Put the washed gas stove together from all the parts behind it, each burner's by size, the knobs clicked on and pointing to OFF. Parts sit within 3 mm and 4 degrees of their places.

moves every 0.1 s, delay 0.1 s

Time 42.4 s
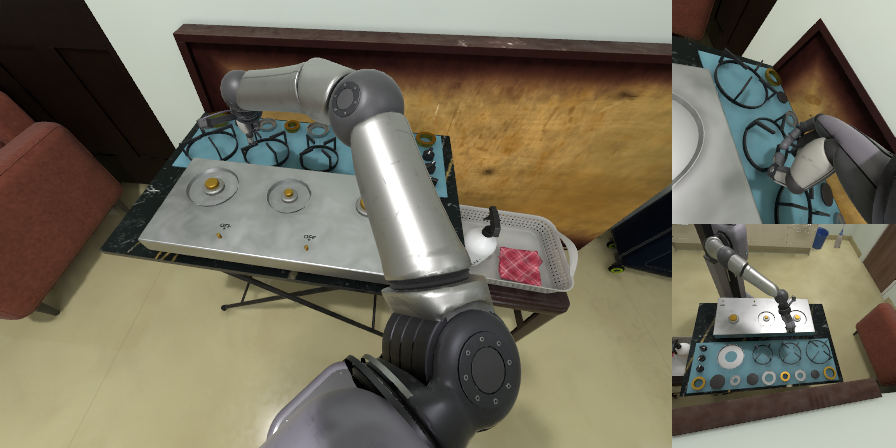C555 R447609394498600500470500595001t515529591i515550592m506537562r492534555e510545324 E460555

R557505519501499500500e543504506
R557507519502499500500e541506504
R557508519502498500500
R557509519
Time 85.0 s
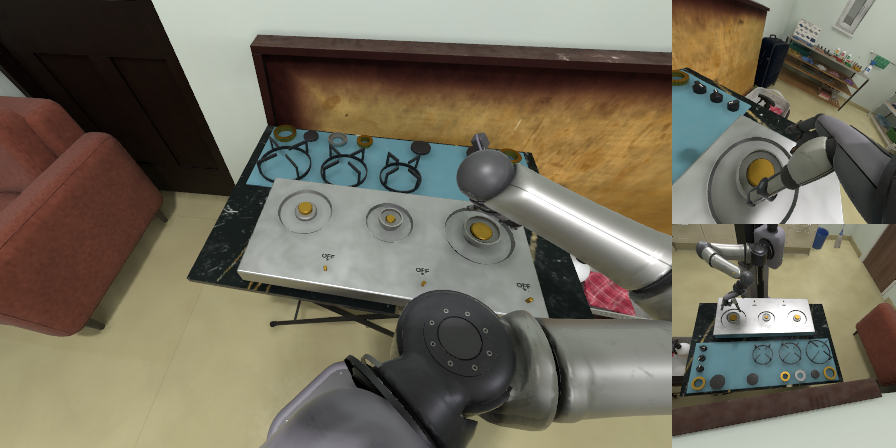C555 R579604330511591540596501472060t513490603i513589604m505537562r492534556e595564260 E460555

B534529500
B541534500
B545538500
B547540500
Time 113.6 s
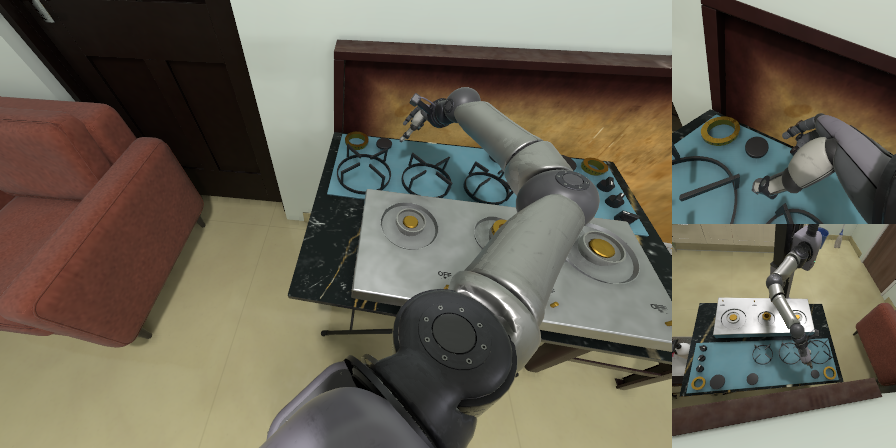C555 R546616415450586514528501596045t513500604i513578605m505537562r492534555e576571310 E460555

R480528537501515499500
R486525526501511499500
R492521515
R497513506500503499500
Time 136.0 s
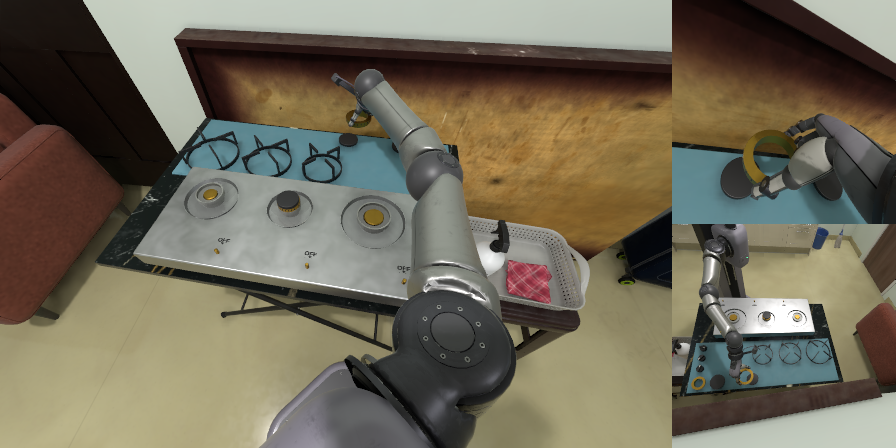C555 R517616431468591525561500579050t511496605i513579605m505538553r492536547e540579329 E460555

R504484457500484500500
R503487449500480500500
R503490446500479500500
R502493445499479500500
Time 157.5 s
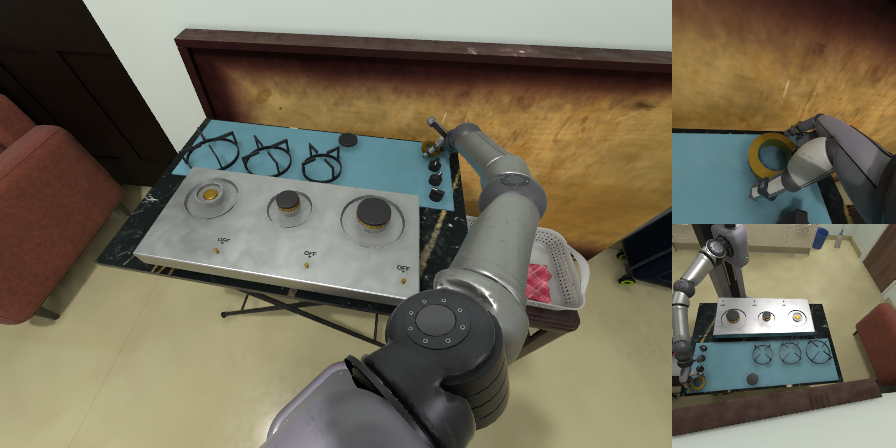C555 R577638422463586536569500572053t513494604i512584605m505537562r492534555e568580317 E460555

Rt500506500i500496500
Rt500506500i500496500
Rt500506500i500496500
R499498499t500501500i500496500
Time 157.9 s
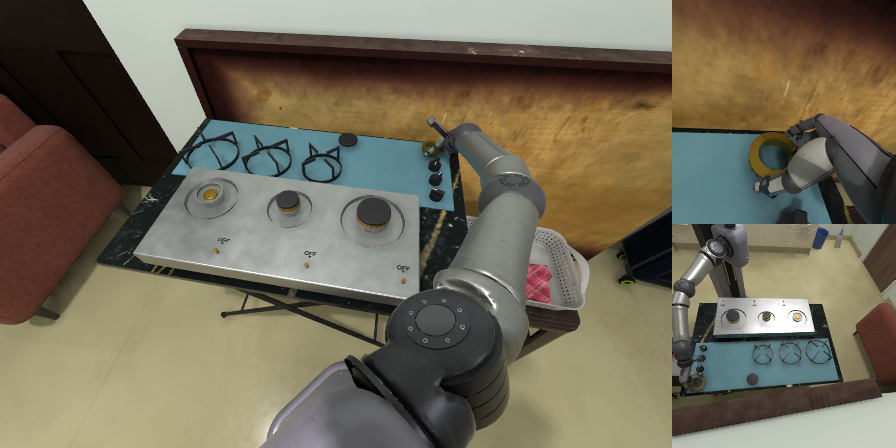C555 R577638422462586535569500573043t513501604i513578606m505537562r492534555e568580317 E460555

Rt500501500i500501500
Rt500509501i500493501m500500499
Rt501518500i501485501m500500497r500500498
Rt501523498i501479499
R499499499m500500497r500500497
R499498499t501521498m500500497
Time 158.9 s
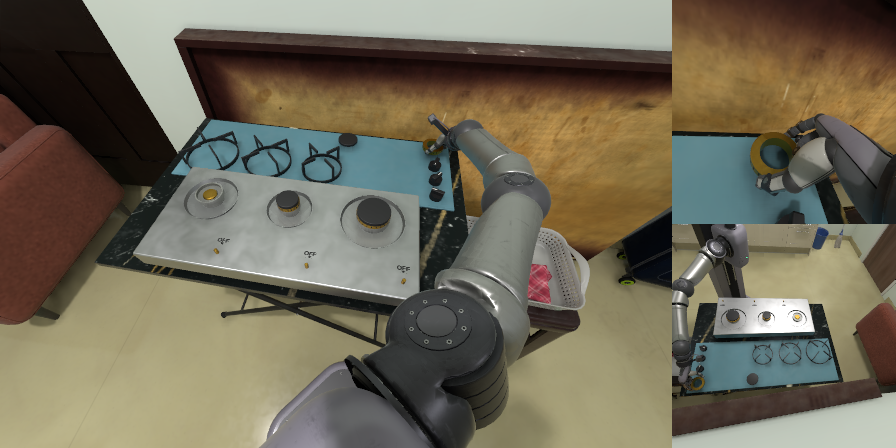C555 R576635422462586535568500573039t512505604i512576606m505537556r492534551e568579316 E460555

R467467485500498500500m500500498r500500498
R455469480500497500500
R447475477500497500500
R443479476500497500500t502520498m500501498r500501499
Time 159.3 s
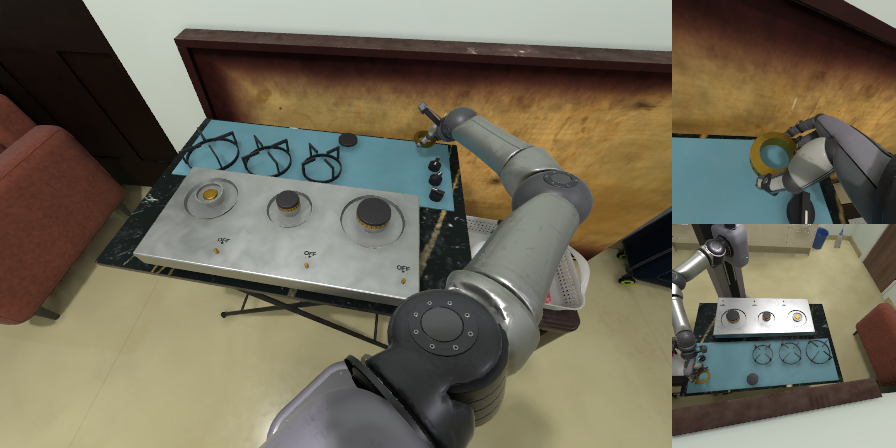C555 R564624417462586534566500575039t512505604i513576606m505537554r492534549e575573311 E460555

R441483476500496500500
R441485475500496500500
R441487475500496500500
R441489475500496500500r500501499
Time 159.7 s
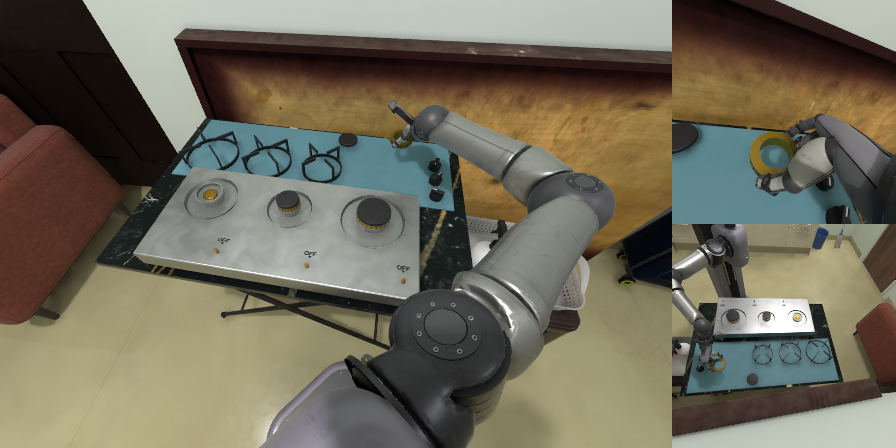C555 R543618408461586532563500577040t512505604i513576606m505538553r492535548e579570308 E460555

R440490476500496501500
R440491475500496501500
R440492475500497500500
R441493475500496500500
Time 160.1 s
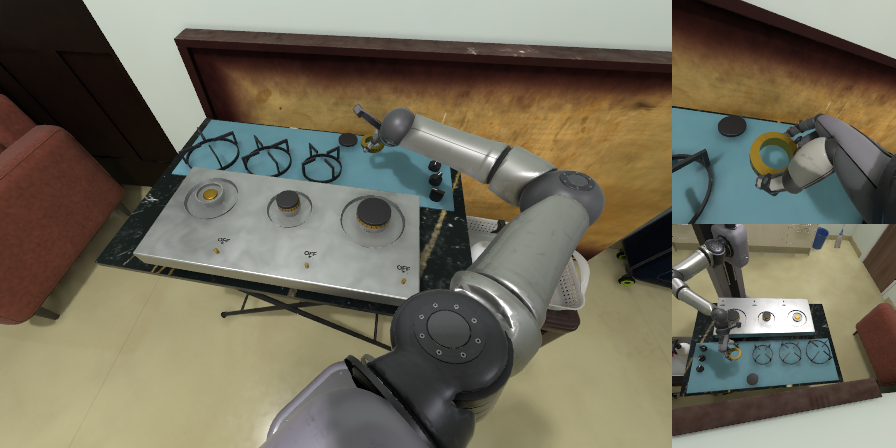C555 R522615399459586531560500580040t512505604i513576606m505538552r492536547e577571310 E460555

R441493475500496500500
R441493475500496500500t503520499
R440494475500497500500
R440495475500497500500e469517520
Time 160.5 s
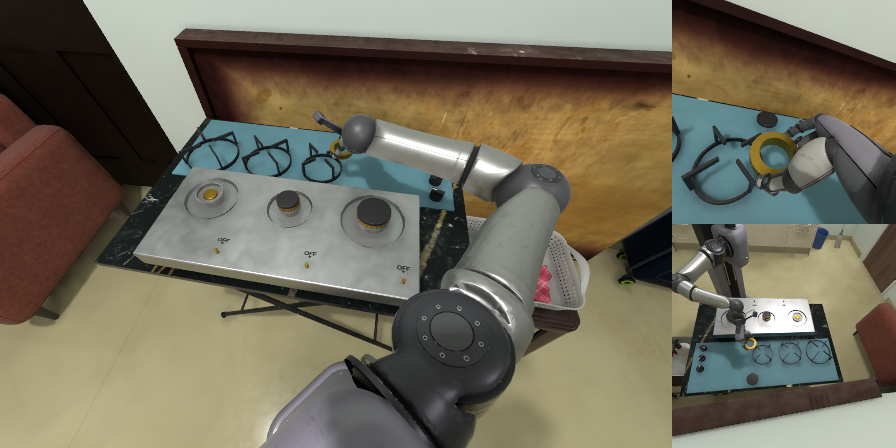C555 R501613390458586529556500583040t513505604i513576606m505538552r492536547e571573315 E460555

R440495475499496500500e467520520
R441496475499496500500e463521519
R441495475500496500500
R441496475500497500500
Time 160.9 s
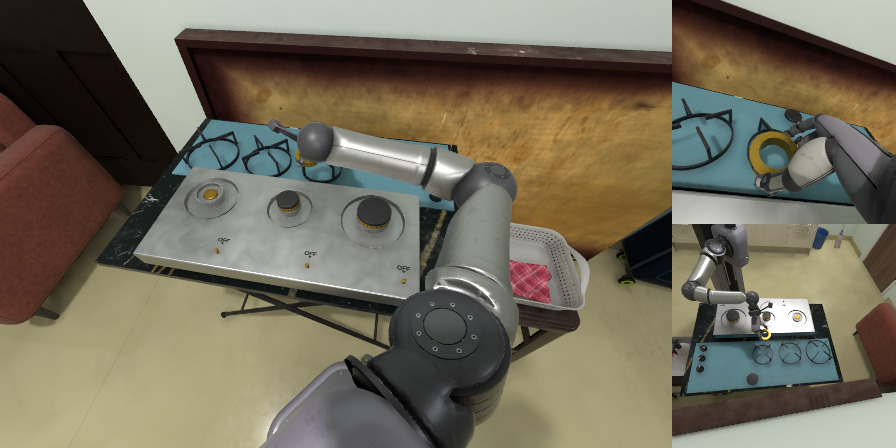C555 R479612381457586526552500585040t513504605i513576606m505538552r492536547e559579323 E460555

R441496475500497500500
R441497475500496501500
R440497474500496500500e449509509
R440497475501496500500
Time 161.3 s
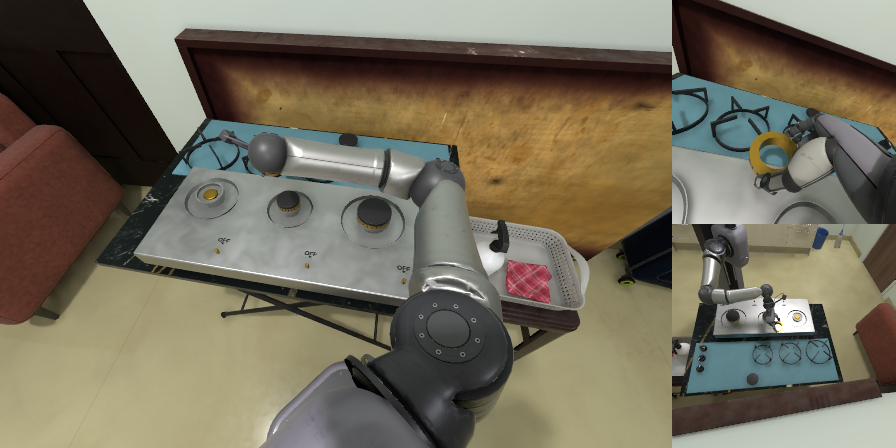C555 R458611372455586524549501587040t514504605i513576606m505538552r492536547e542583329 E460555

R440498474501496500500e447498504
R442498475e448488502
R447498477500497501500e453483500
R454498479500497501500e460483498
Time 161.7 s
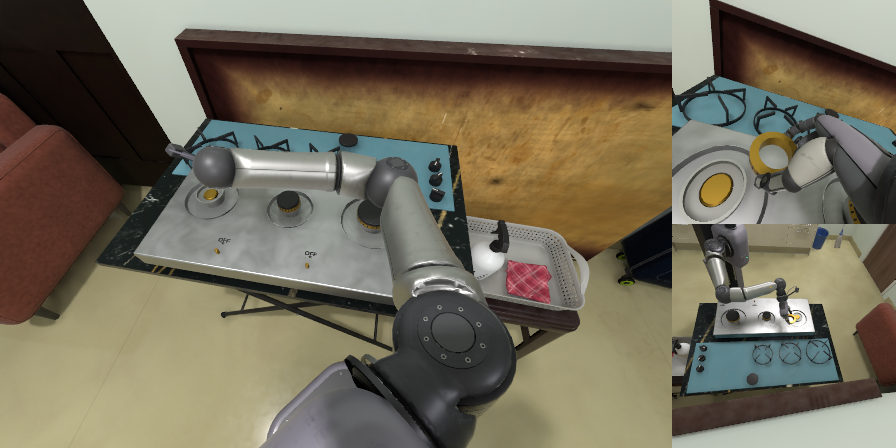C555 R436611363455586523545500589040t514504605i513576606m505538552r492536547e523583330 E460555

R464499484e468489496
R475499488500498500500e477493496
R486499493
R494499496
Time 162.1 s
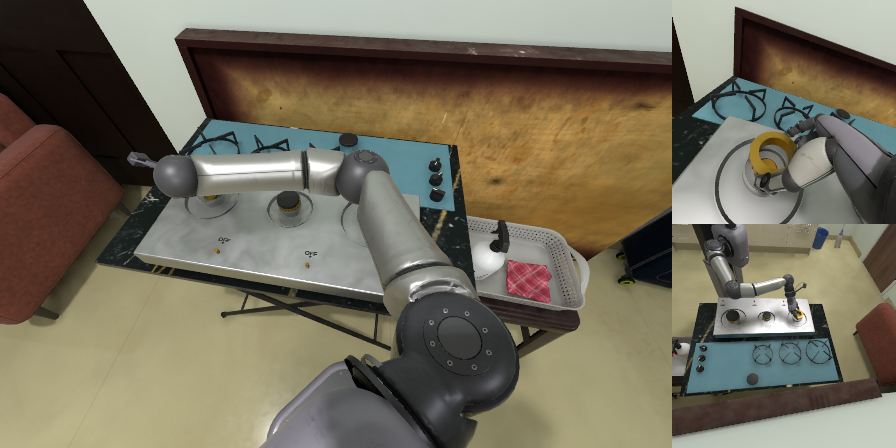C555 R424611358454586521543500591040t514504605i513576606m505538552r492536547e510578329 E460555

hold
Rt500521498i501480499
hold
hold
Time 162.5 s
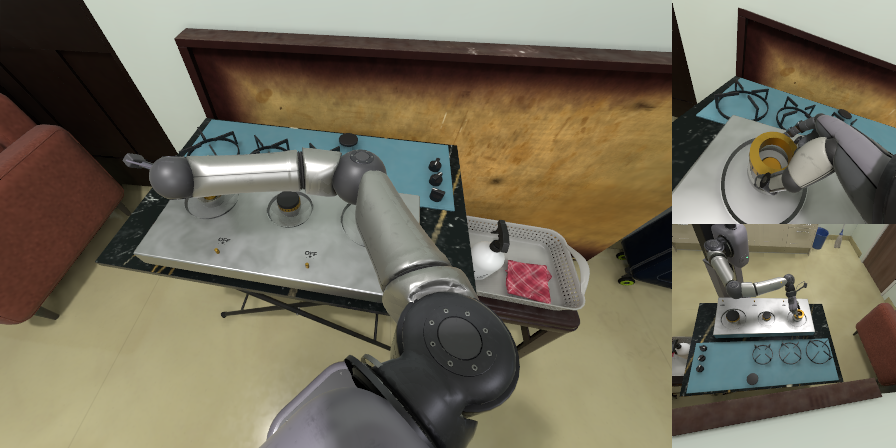C555 R423611358453586521542500591040t513504605i513576606m505538552r492536547e509578329 E460555

hold
R501499499
R502499499
hold
hold
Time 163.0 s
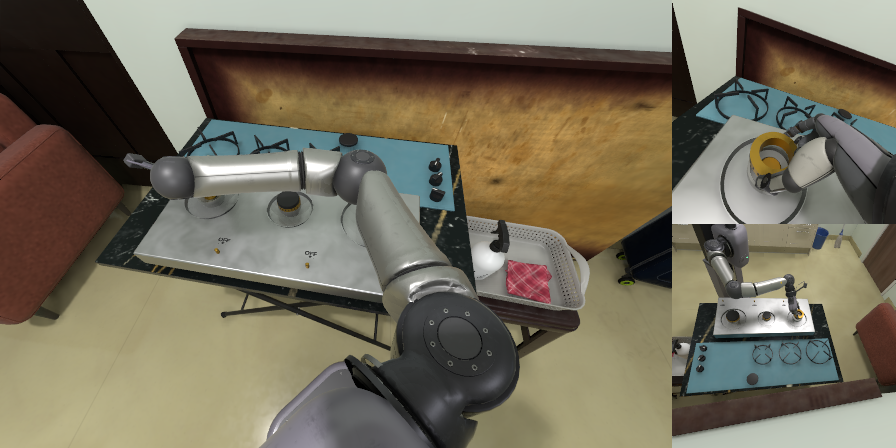C555 R423611358453586521542500591040t512505605i513576606m505538552r492536547e509578329 E460555

hold
R499500498498500496500
R498503497497500493500
R498505497496500492500
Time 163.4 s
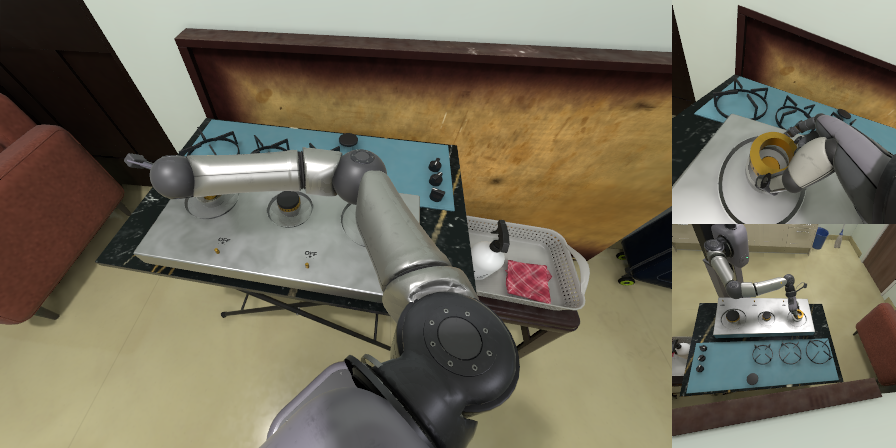C555 R423612358456587520542501591040t512505605i513576606m505538552r492536547e509578329 E460555

R498506498497500494500
R500505499
R500504499
R499503499
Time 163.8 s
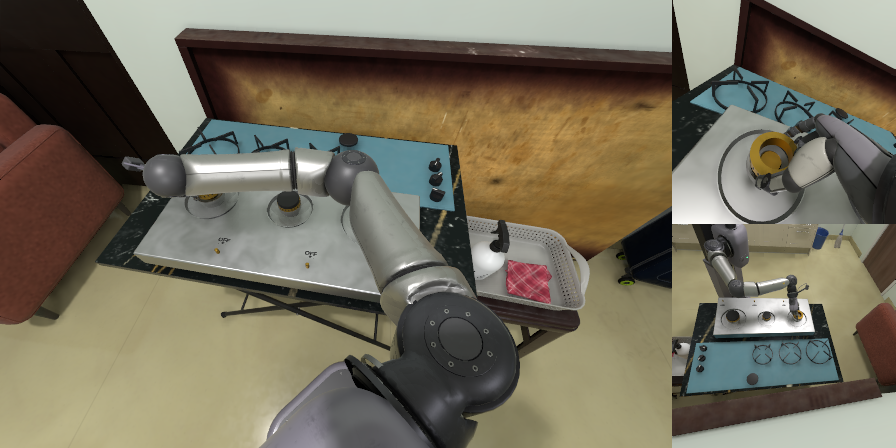C555 R423614357462591517542501591040t512505605i513576606m505538552r492536547e506578328 E460555

R498502500
R499503499502500502500
R501504499503500505500
R503504498504500508500
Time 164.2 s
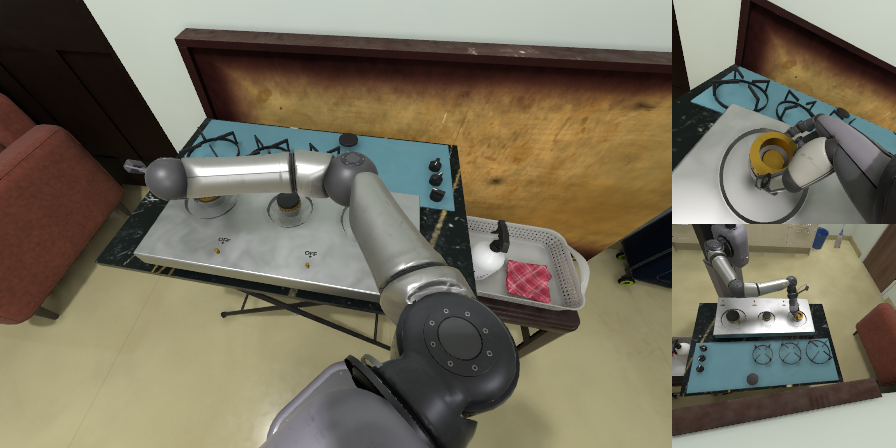C555 R423616358460590518542500591040t512505605i513576606m505538552r492536547e505578328 E460555

R503504497504500509500t502520498
hold
hold
hold
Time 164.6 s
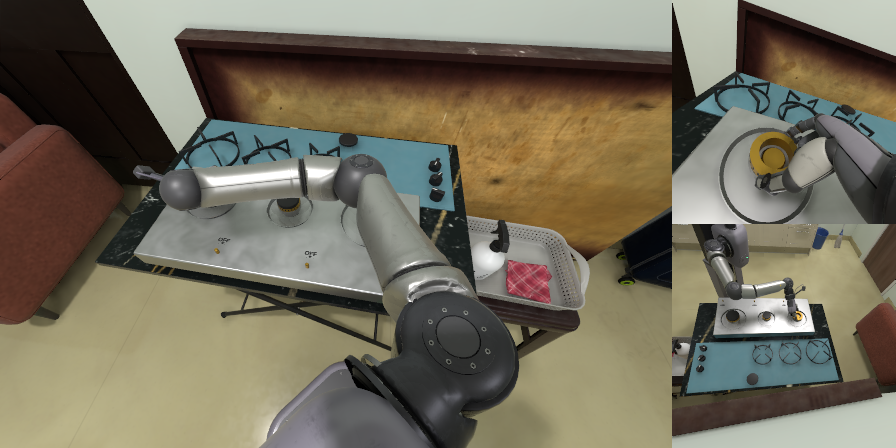C555 R423617357453585521542501591040t513504605i513576606m505538552r492536547e509580329 E460555

Rt502516499i501485500
Rt500505500i500495500
R500498499t500499500i500501500
Rt500498500i500502500
Rt500497500i500503500
R500497499t500496500i500504500
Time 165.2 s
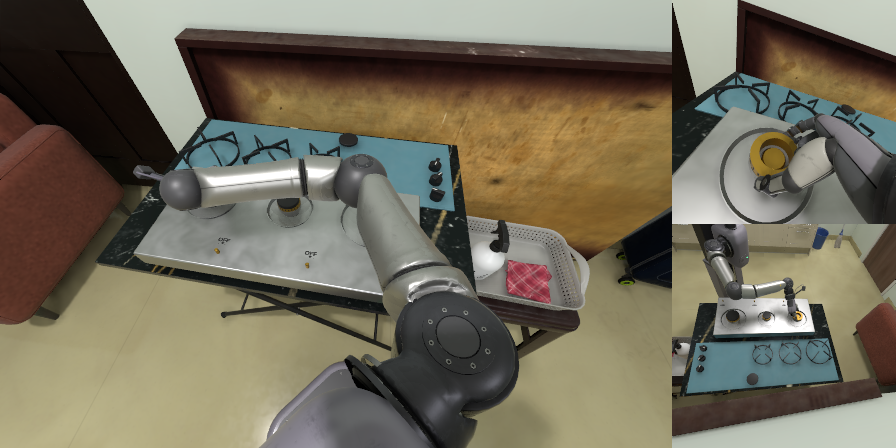C555 R423617357453585521542501591043t513502604i512579605m505538552r492536547e509580329 E460555

R500493499t500493500i500506500m500499504r500499504
R500487499t500494500i500503500m500498506e500499500
R500478499i500501500m500499507r500499504
R500471499m500500505r500499505
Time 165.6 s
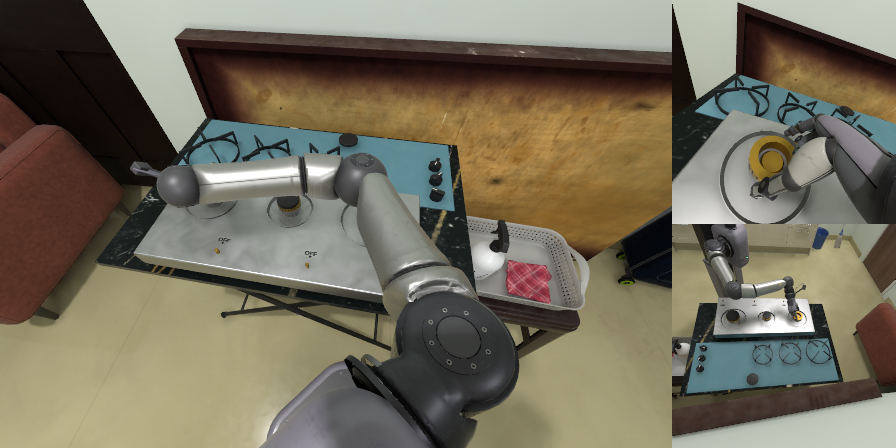C555 R423614358453585521542501591052t512495604i512584605m505536557r492535551e509580329 E460555

R500470499m500500504
R500473499m500500503
R500483499
Rr500500501
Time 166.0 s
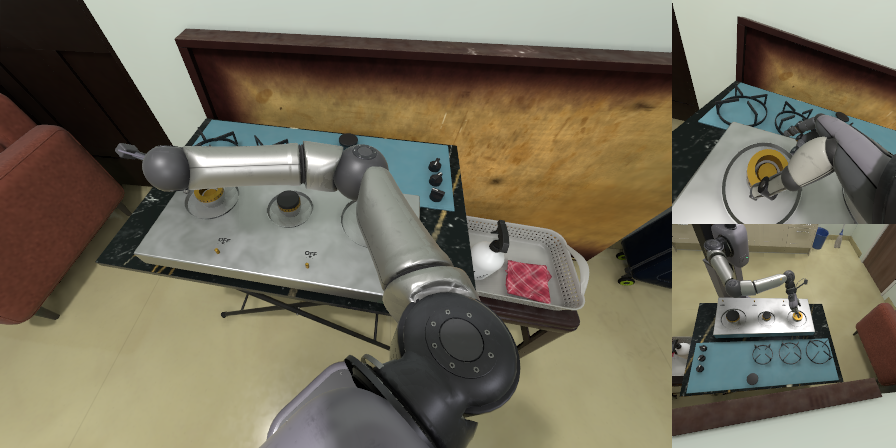C555 R423605358452585521542501591052t512495604i512583605m505536562r492534555e509576329 E460555

hold
hold
B501501500
B505504500
B513511500
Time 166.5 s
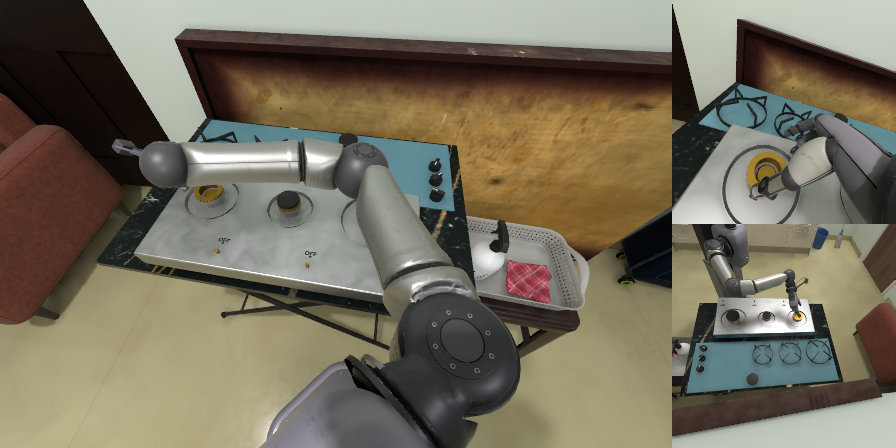C555 R423604358453585521542501591053t512495604i512583605m505536562r492534555e509575329 E460555

B523520500
B532527500
B539533500
B544537500
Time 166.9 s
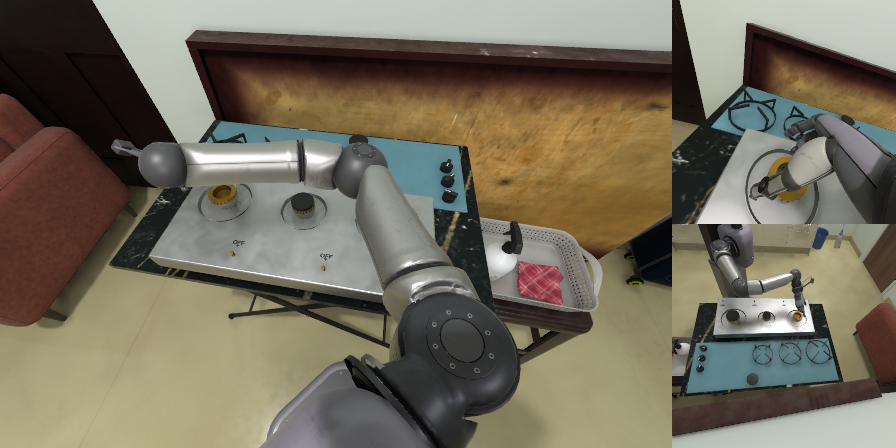C555 R423603357452585521542501591053t512495604i512583605m505536562r492534555e508575330 E460555

B547540499
B549541499
B548541500
B545539500
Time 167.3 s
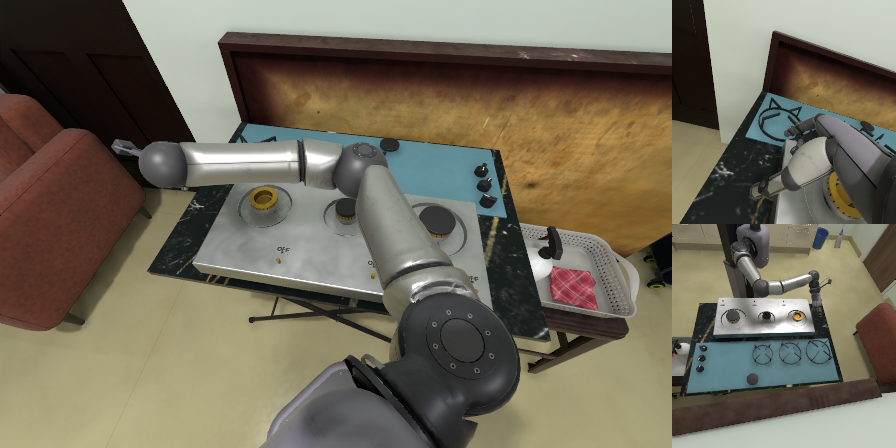C555 R423604358453585521542501591053t512495604i512583605m505536562r492534555e509575329 E460555

B541535500
B535530500
B527523500
B518515500
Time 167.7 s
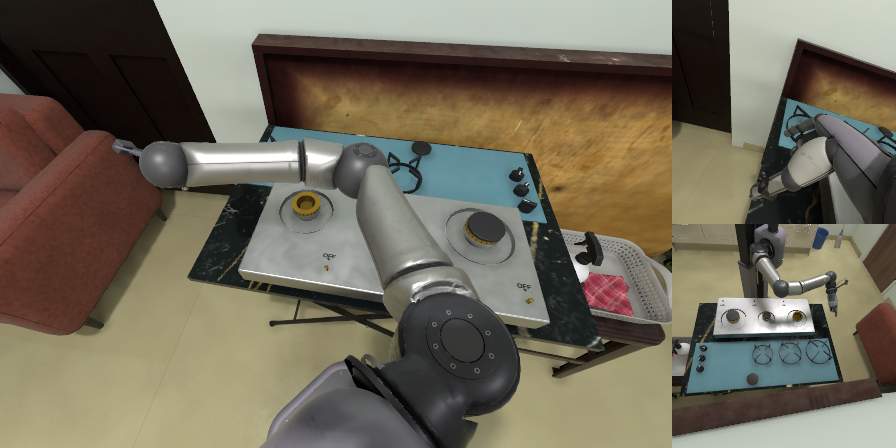C555 R423604357453586521542501591053t512495604i512583605m505536562r492534555e510575329 E460555

B509507500
hold
hold
hold
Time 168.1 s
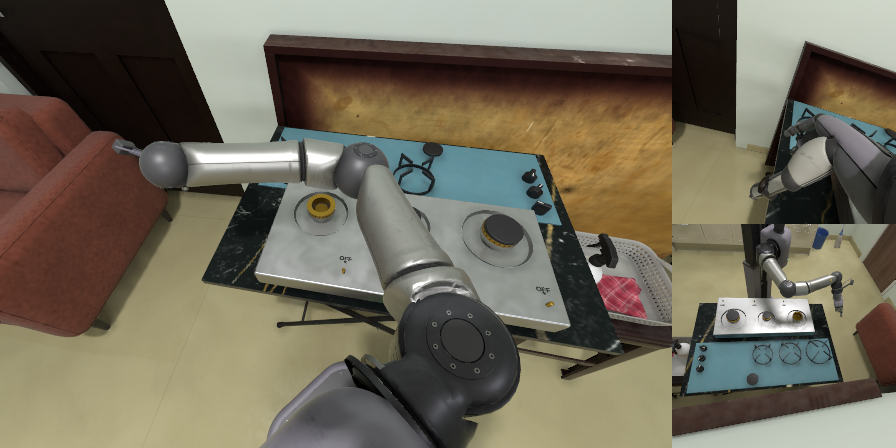C555 R423604357453585521542501591053t512495604i512583605m505536562r492534555e510575329 E460555

hold
R504494505499501500500t500499500i500501500
R512489511499503499500
R525490522497506499500
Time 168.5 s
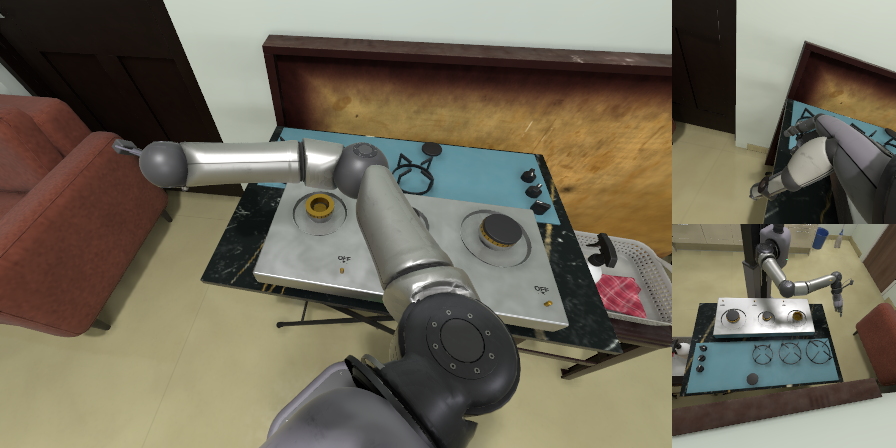C555 R423603358453585521542501591053t512494604i512584605m505536562r492534555e509575329 E460555

R533496531496509498500
R540503538495511498500e522500504
R541507540495511497500e521502503
R542510541495511497500e520504502
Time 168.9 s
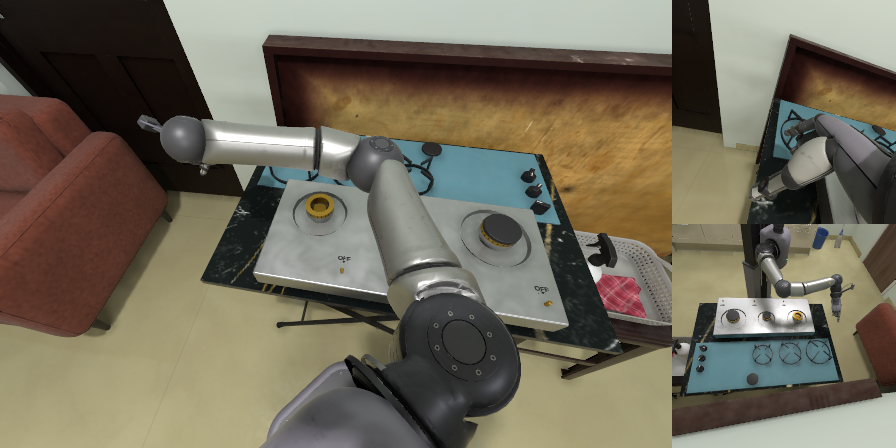C555 R434602369456587522551504586054t512494604i512585605m505536562r492534555e516573331 E460555

R542511541495511498500e520505501
R542513540495511498500
R542514540495511497500
R541514540495511497500
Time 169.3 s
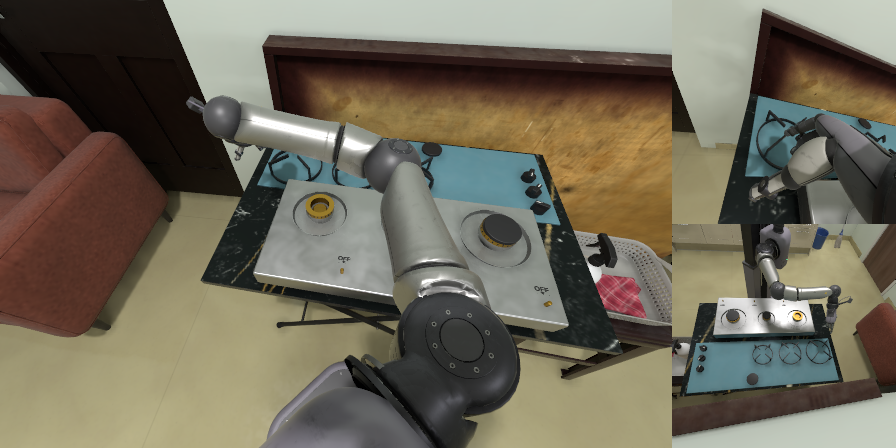C555 R450606384462590521563508578054t512494604i512585605m505536562r492534555e523575331 E460555

R541515540496511497500
R541516539496510498500e503503500
R540516538496510498500e497505500
R536515535496509498500e491505500
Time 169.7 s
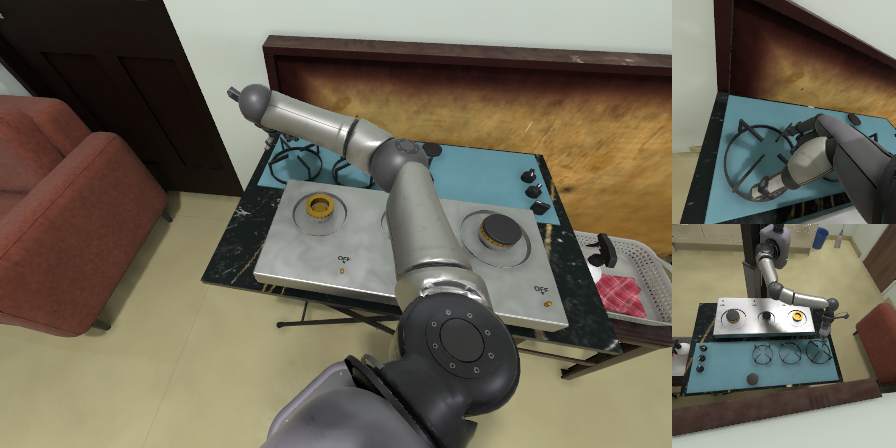C555 R465612399468593520573510568054t512494604i512585605m505536562r492534555e525575331 E460555

R531513530496508498500e486503500
R524510522497507498500
R516507515
R509504508500503499500
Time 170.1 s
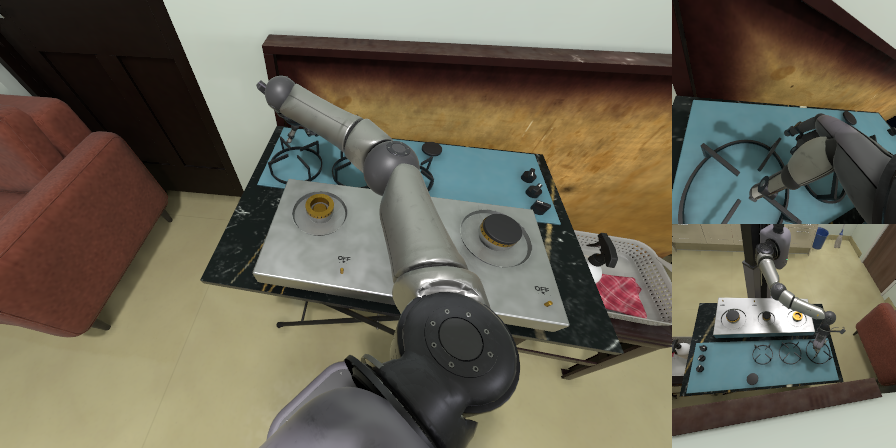C555 R477618410472594518580512559054t512494604i512585605m505536562r492534555e521576331 E460555

hold
hold
hold
R500505498
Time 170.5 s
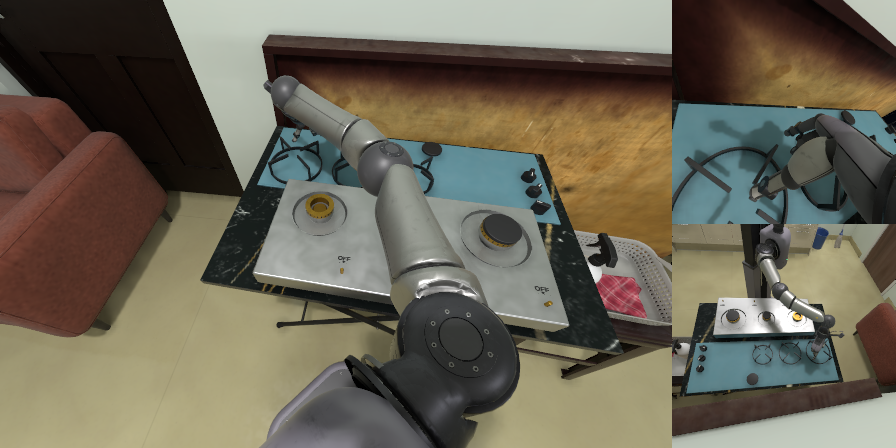C555 R479619413473595519581512557054t512494604i512585605m505536562r492534555e519576331 E460555

R500511498500501501500
R501516499
R501516499
R500515499
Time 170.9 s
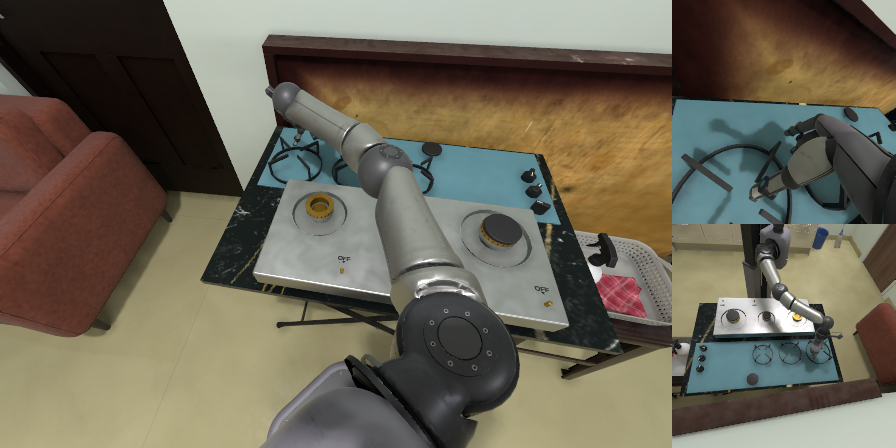C555 R479623413473594519582513556054t512494604i512585605m505536562r492534555e519577331 E460555

R500513498
R500510499
R500507499
R500503499
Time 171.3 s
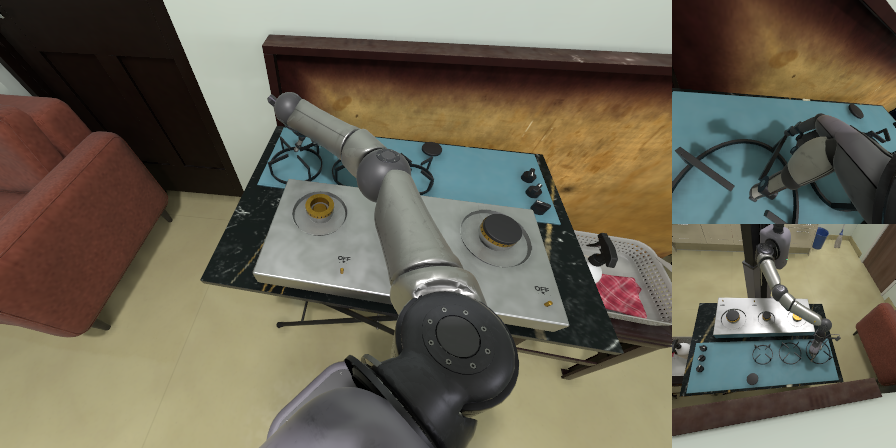C555 R479628413473594519582513556054t512494604i512585605m505536562r492534555e519579331 E460555

hold
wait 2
R500499499501501500500t500505500i500496500
R499499499502501501500
R499499498501500500500t500505500
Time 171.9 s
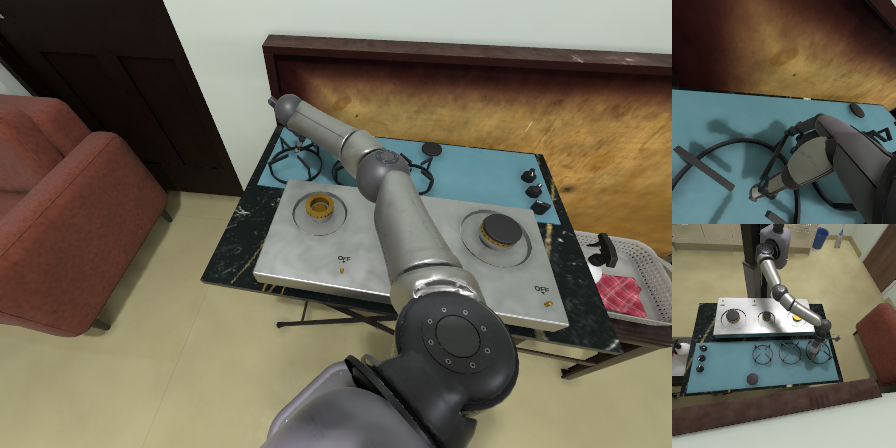C555 R479629413473594519582512556053t512495605i512583606m505536562r492534555e519580331 E460555

R500499499500498499500t500504500i500496500
R500499499t500505500i500495500
hold
Rt500499500i500496500
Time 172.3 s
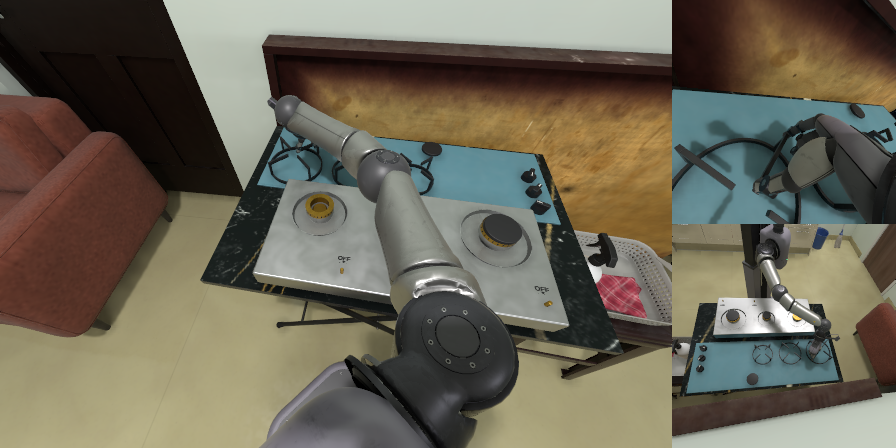C555 R479629413473594519581512557044t513500605i512578606m505536562r492534555e519580331 E460555

Rt501511501i501489501m500500499r500500499
Rt501524499i502477499m500500497r500500497
Rt502536495i503468495
Rt502534495m500500497
Ri502467495m500500497r500500498
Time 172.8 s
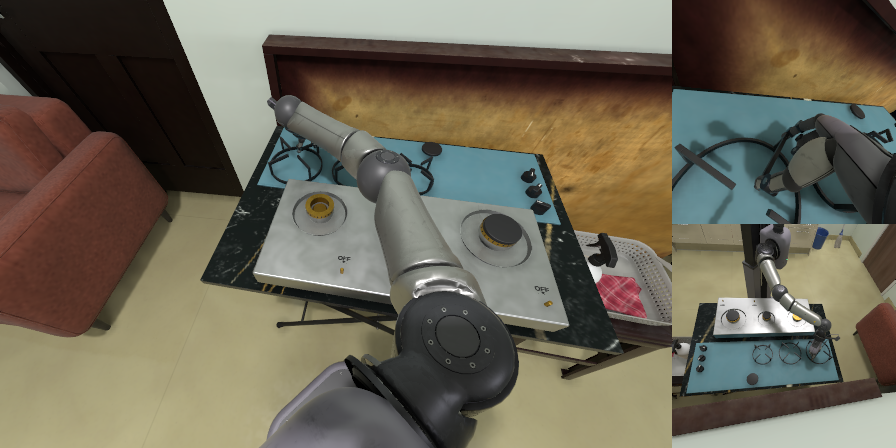C555 R479629413473594519581512557040t512503605i513575606m505536560r492534553e519580331 E460555

Rr500500498
R500498499m500500497r500500498
R500494499
R500488499m500500497r500500498
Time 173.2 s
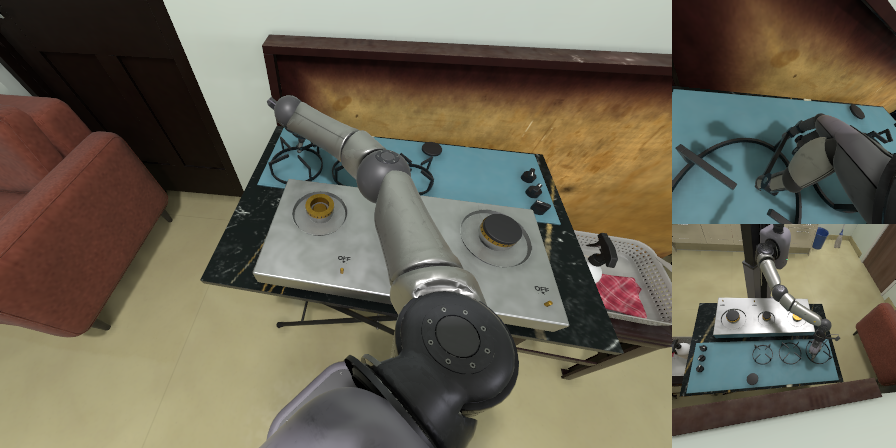C555 R479629413473594519581511557039t512504605i512575606m505537556r492534551e519580331 E460555

R500479499
R500472498
R501464498m500501498r500501498e504488501
R503460497499499501500e508488500
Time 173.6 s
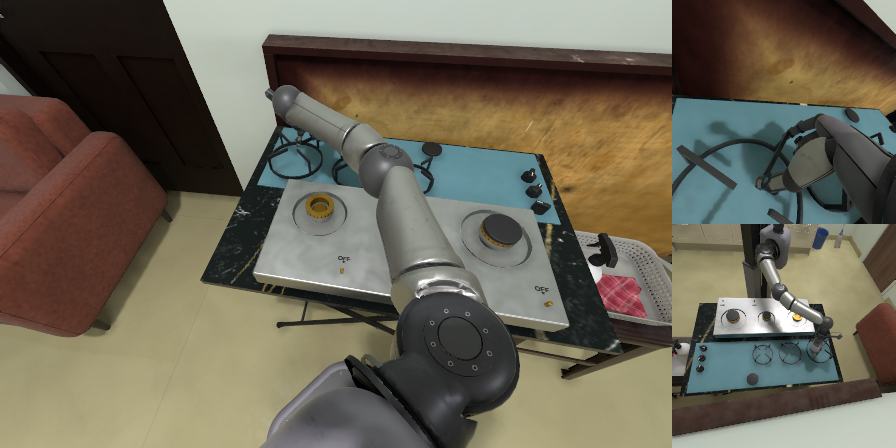C555 R479622413473594519581511557039t512504605i512576606m505537554r492534549e520577331 E460555

R514458490499494501500
R526461481500489500500
R539467473500484500500t503532495r499501499
R545473467500481500500
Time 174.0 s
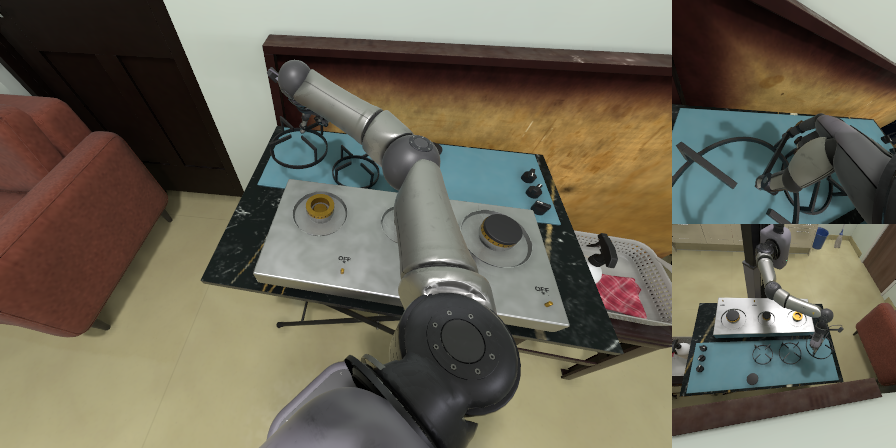C555 R485608409472594517576511564040t512504605i512576606m505538553r492535548e529573331 E460555

R547479465499479501500
R548482464499478501500
R548485465499478500500
R548487465500478500500
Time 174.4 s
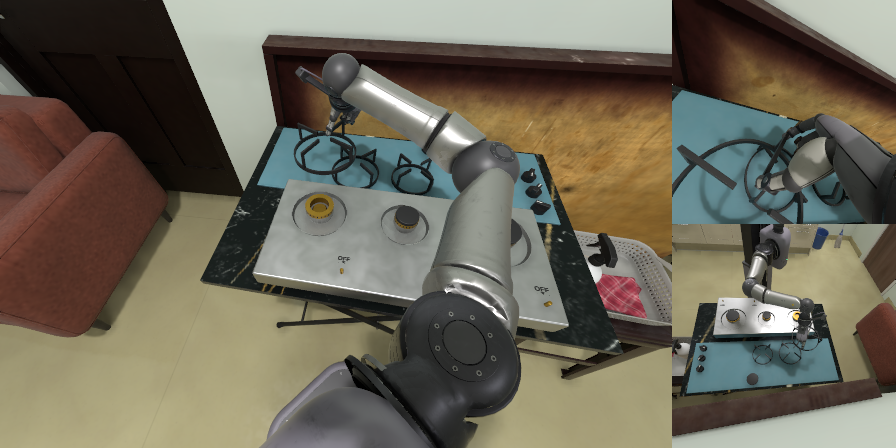C555 R502601397468594509557512581040t512504605i512576606m505538553r491536547e556571325 E460555

R548489465499478500500
R548490465499478500500
R548490465499479500500
R547492466499479501500
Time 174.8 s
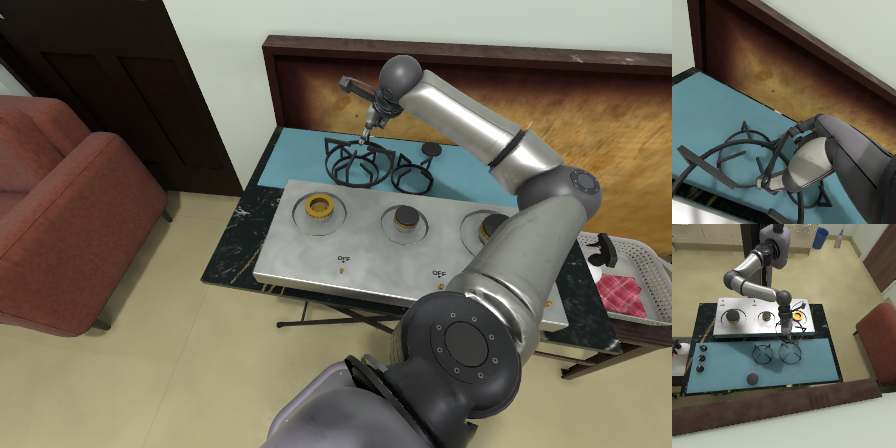C555 R519598384467594500533511594040t512504605i512576606m505538553r491536547e576570311 E460555

R547493466499479501500e532497450
R547494466499478500500e527496452
R547494466500478500500
R547495466500478500500
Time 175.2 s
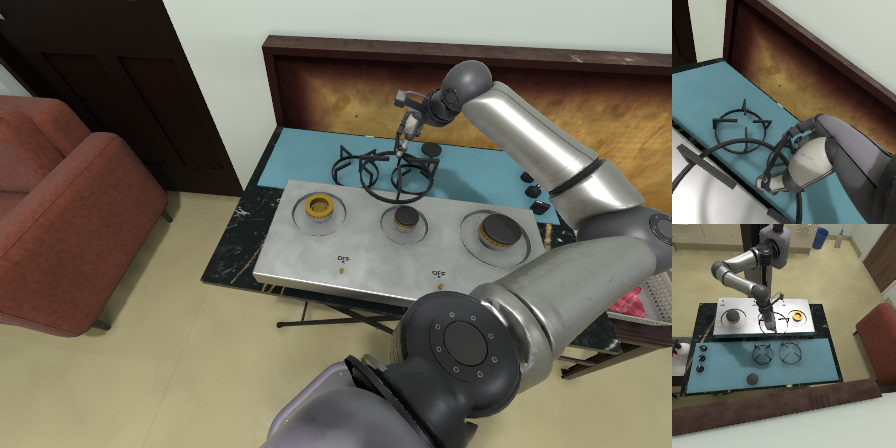C555 R537596372468594491507512599040t512504605i512576606m505538553r491536547e589569293 E460555

R547496467500479500500
R547498467499479500500
R546499467499478500500
R546501466499478499500
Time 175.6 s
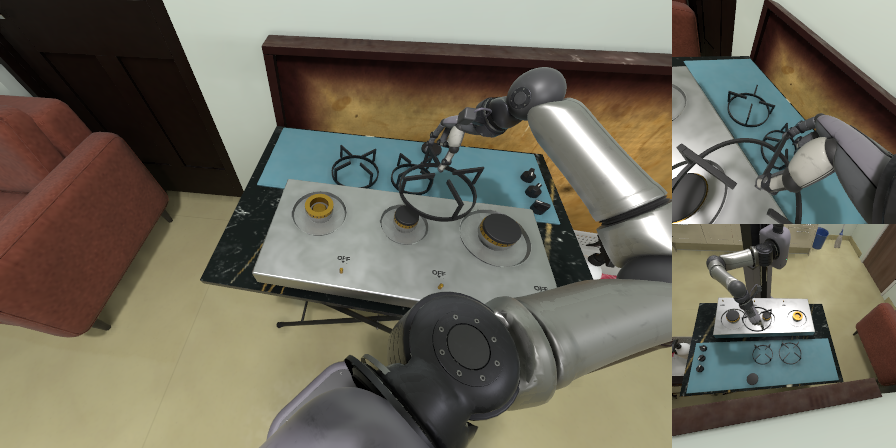C555 R554595360471594483481511598040t512504605i512576606m505538553r491536547e594571278 E460555

R546503466500478499500
R545505467500479499500
R541509470499480500500
R535512475499483500500
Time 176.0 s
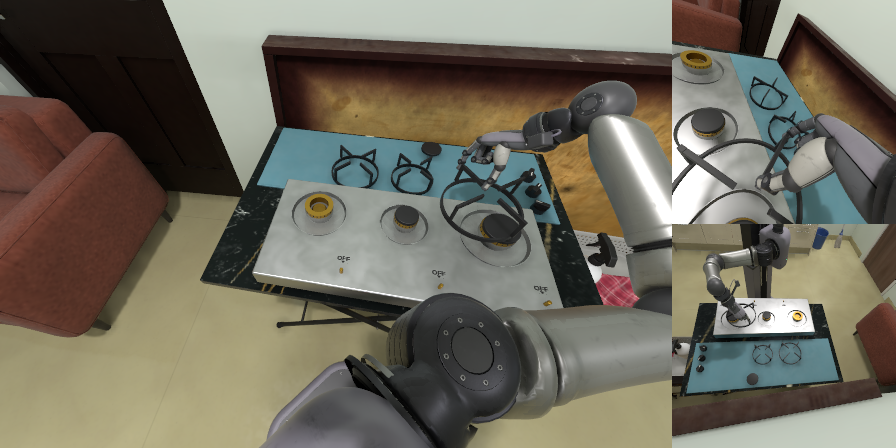C555 R571596348477594477456511589040t512504605i512576606m505538553r491536547e596575268 E460555

R525515482499488499500
R515515489500493499500
R506510495
hold
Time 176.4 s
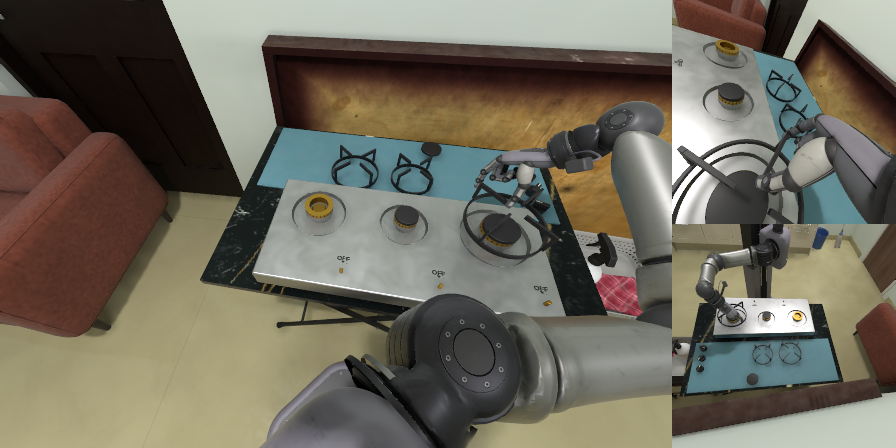C555 R580602341480594474444511582040t512504605i512576606m505538553r491536547e596577264 E460555

R499500500499499499500
hold
hold
R498501500499500499500
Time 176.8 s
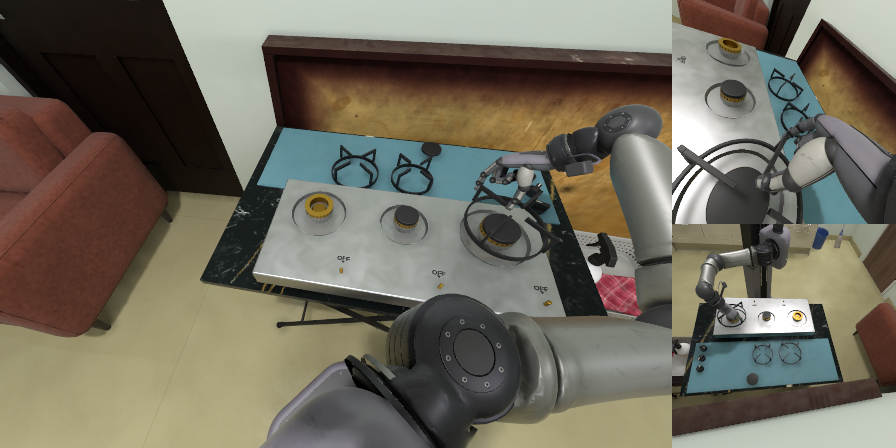C555 R581603341481594473443512581040t512504605i512576606m505538553r491536547e596577264 E460555

R497504500498500499500
R497509500
R497513500499500500500e499508499
R498515500e499509499
